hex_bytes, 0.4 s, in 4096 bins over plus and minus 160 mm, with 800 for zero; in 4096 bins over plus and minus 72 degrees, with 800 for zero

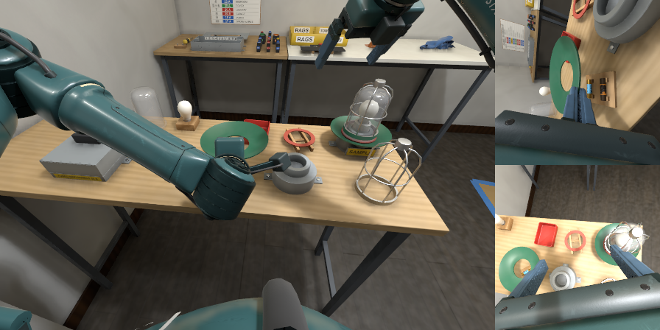R 207 131 473, -10 85 51, 98 -1 21, 110. L -30 304 353, -1 52 86, 1 86 -51, 3. Base. Head 7 42. Camera 404, 0 67 74, 100 0 0

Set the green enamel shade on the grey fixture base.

8038047FD800800800000C6A81965F7FC92A8BCFF8800800800800800
